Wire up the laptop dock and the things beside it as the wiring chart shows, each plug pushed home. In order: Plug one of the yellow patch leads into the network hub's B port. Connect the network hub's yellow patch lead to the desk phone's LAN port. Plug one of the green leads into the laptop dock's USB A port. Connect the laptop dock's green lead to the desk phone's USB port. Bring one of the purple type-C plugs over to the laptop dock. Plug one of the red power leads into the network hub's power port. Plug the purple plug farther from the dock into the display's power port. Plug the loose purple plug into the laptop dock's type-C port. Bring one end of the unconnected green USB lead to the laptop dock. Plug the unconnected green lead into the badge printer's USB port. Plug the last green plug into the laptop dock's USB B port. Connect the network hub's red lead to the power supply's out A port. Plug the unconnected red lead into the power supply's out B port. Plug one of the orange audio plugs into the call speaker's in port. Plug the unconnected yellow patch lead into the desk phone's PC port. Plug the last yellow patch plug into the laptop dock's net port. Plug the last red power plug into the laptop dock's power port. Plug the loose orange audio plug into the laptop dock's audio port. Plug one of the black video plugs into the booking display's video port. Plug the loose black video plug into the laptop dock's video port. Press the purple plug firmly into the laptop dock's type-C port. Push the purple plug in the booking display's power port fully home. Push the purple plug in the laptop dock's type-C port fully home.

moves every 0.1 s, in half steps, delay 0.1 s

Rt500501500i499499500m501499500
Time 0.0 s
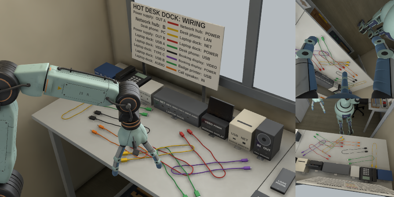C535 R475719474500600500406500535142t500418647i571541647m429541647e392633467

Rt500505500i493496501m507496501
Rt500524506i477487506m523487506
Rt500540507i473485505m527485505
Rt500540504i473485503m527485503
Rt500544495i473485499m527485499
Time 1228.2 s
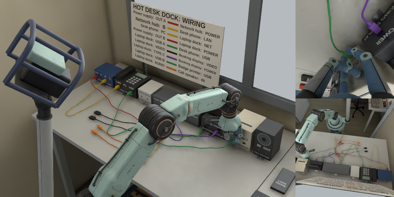C535 R571781558509600502564493576021t500527603i514504648m487504648e494709510

Rt500500498i489505496m509506495
Rt500500501i485505494m513505493
Ri482505493m516505493
Ri479504492m520503493
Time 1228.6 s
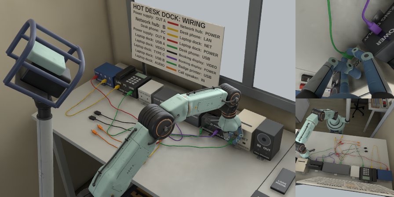C535 R571781558509600502564493576023t500528600i514506647m486507646e493709509

hold
hold
hold
hold
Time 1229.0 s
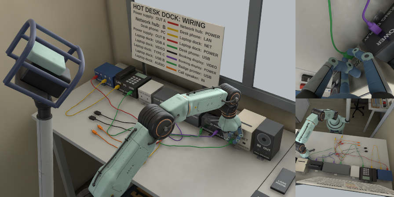C535 R571781558509600502564493576024t500528602i514508648m486508647e493709509

hold
R501502502
R500502500
hold
R499502498
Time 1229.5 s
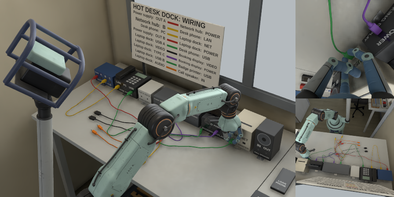C535 R571781558509600502564493576024t500528602i514509648m486509647e493708509

hold
hold
hold
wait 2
Ri494493497m506493498
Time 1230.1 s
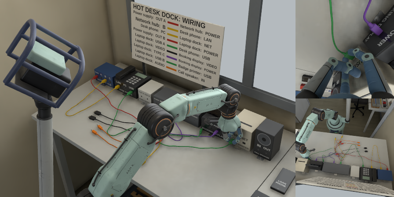C535 R570781557509600502564493576025t500528602i514510648m486510648e493708509

Ri491490495m509490496
Ri488488493m512487494
Ri484491492m516491493
Ri480496490m519497492
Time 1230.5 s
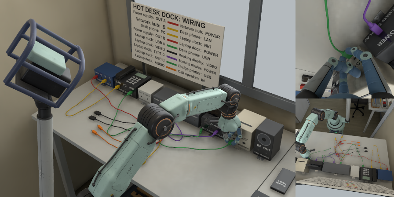C535 R571781557509600502564493576021t500528602i514501647m486500647e493708509

Ri477502490m521505491
hold
Ri496506499m504508499
Ri494506498m508509497
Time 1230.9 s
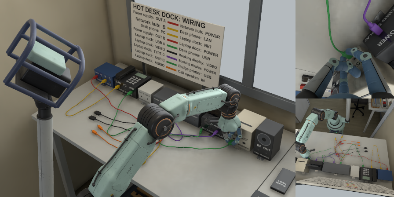C535 R571781557509600502564493576021t500528602i513504648m486503648e493708509

Ri491506497m512509495
Ri487502495m515506493
Ri483498493m518503492
Ri479494490m520499492
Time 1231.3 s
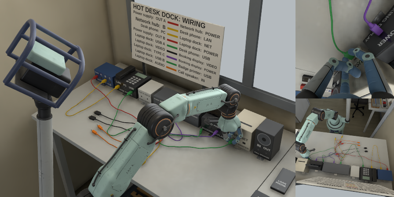C535 R570781557509600502564493576025t500528602i515510648m487509647e493708509

hold
hold
R501500502
hold
hold
